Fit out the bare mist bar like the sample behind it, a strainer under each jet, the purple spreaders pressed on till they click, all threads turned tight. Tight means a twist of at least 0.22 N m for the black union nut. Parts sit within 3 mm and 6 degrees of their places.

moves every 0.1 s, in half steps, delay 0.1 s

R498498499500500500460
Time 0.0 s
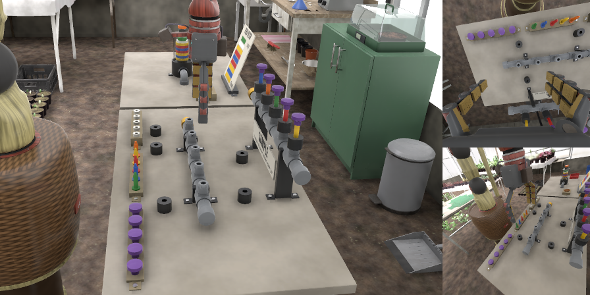C527 R498601495501600500495500600132e404484508

R493502511500492500460
R484508529502480501460
R473518553502472501500
R464526573500468500500
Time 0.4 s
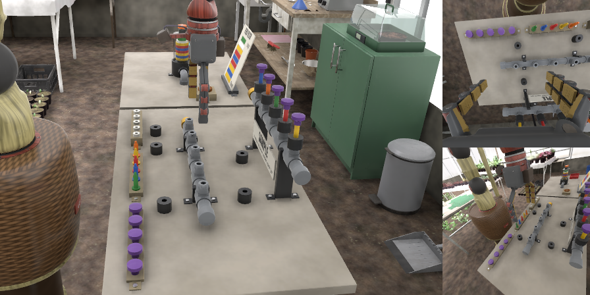C527 R496603499500600500486500599132e404484509

R458532586500468500500
R456534594502468501460
R454536595502470501460
R454536595502470501460
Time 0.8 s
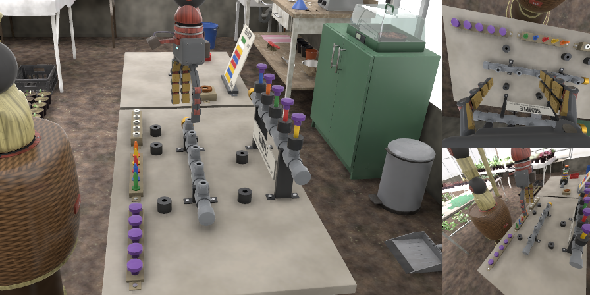C527 R487611518500600499463501593106e400484514

R454536595502468501460
R454536593502468501460
R456536594504468501460
R454538593504468501460
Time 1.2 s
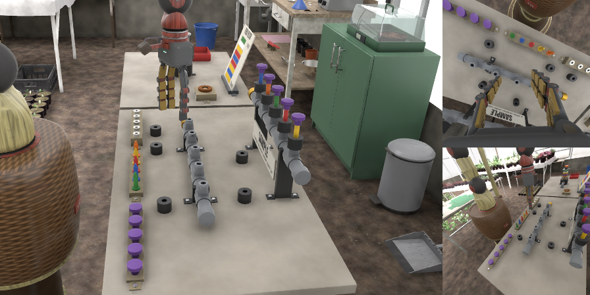C527 R477619539500600499442501582069e398484519

R456536594504470499500
R454536595502470501500
R454536595502468501500
R456536596504468501500
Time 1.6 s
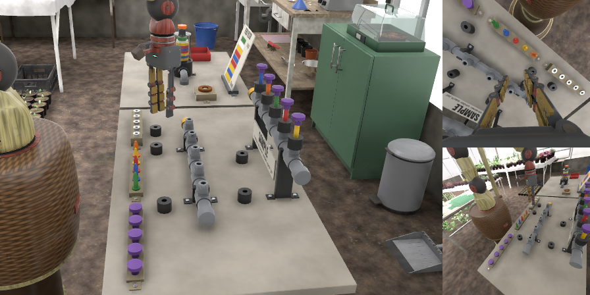C527 R468628560500600499425501566034e399486526

R456538594504468501500
R454538593502468501500
R456536596502470501500
R456536596504470501500
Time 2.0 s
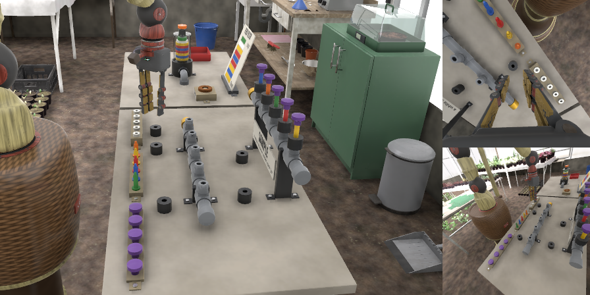C527 R458637580500600498411501546034e402489536

R456536596504468501500
R456536596504468501500
R459534592504468501500
R463532585502468501500
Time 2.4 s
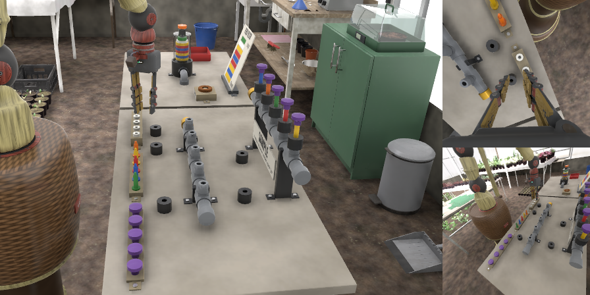C527 R449645601500600499403500524034e404495549

R466528572502468501500
R471524561504470501500
R477520546504470501500
R484516535502468501500
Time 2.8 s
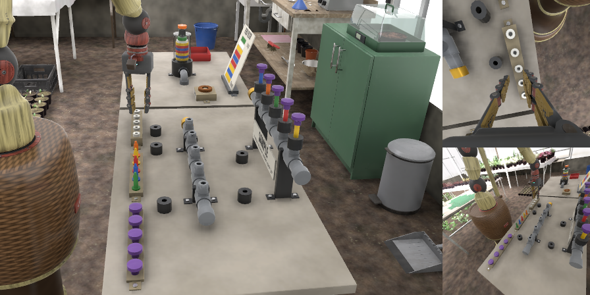C527 R442651617500600499400500501034e404500560

R490512522502474501500
R495506511502486501500
hold
hold
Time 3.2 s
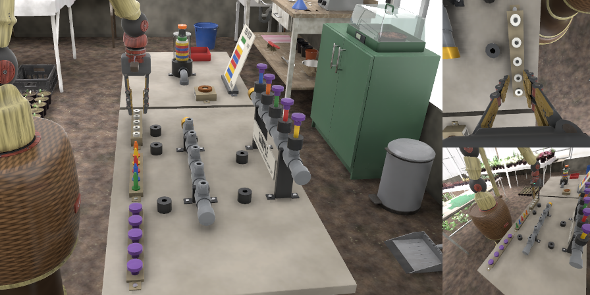C527 R440654621500600500401500486034e404503565

hold
hold
R498498499
hold
hold
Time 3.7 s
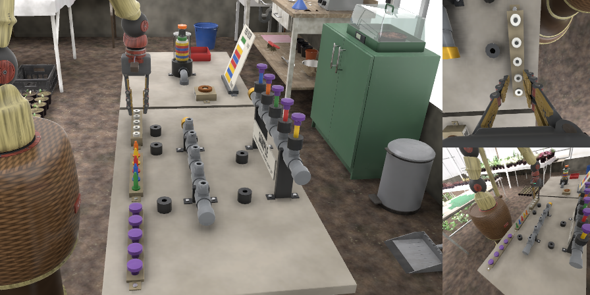C527 R440654621500600500401500486034e405503565

hold
hold
R497494497
R497492495
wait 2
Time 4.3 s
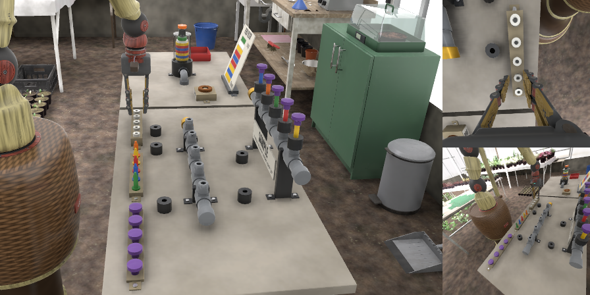C527 R440654621500600500401500486034e404503565

hold
R493504502
R490512506
R491516504
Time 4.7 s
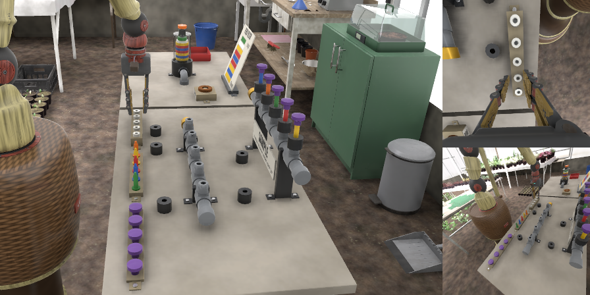C527 R439654621500600500401500486034e404503565

R496516501500498500484
R498510499
R499504498
hold
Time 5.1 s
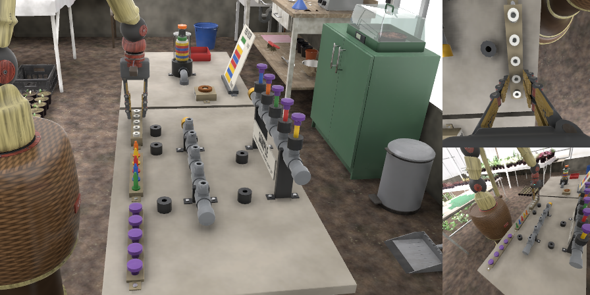C527 R439658622500600499401499485034e405505568

hold
R498496499
hold
hold
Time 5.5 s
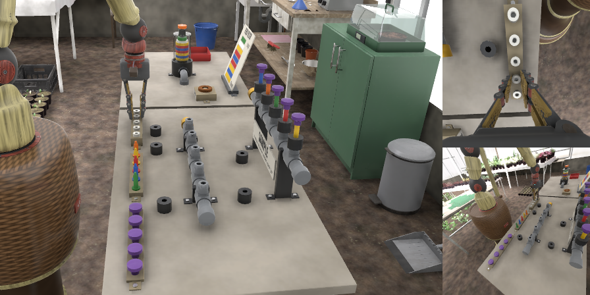C527 R439659622500600500401500485021e405505568

hold
R499498498501500498495
hold
hold
R499490498
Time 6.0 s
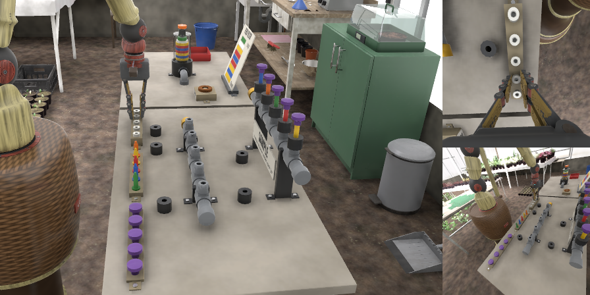C527 R439659622500600500401500485021e405505568

R499480498
R498466499
R499456498
R511454490
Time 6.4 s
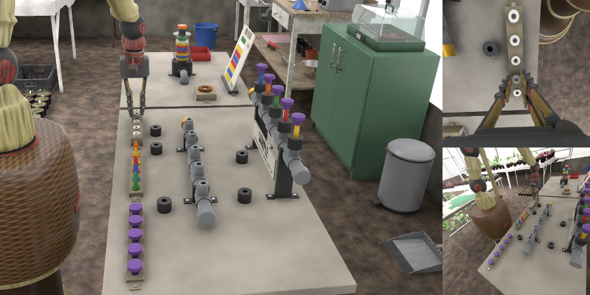C527 R439655622500600500401500485021e404503566

R526458480
R551458466
R571460453
R582464443
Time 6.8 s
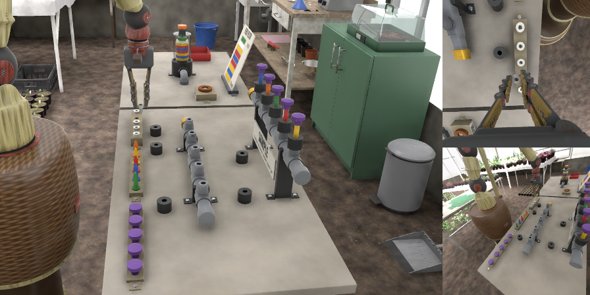C527 R445646618500600500401500485021e404499560

R583468444500500500500
R585468444
R585470446
R578472449
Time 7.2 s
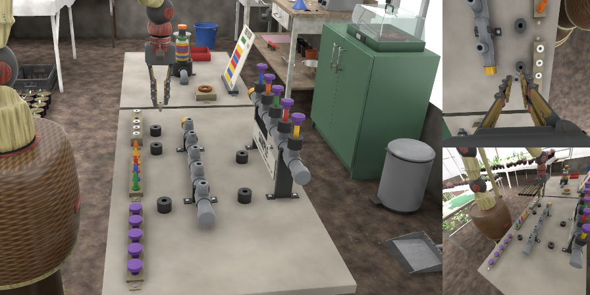C527 R463640606499600501401499485021e410497552

R571476451
R563484459
R551492464
R536502474
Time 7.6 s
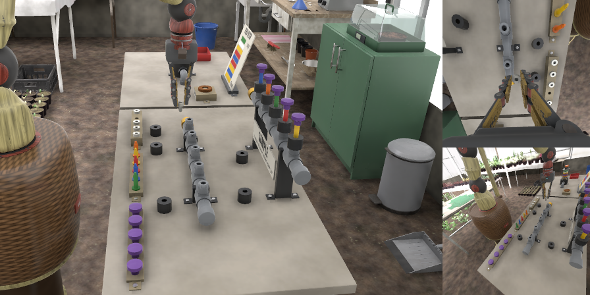C527 R479635597499600501401499485021e416497547

R523508483
R511510489
R503506495
hold
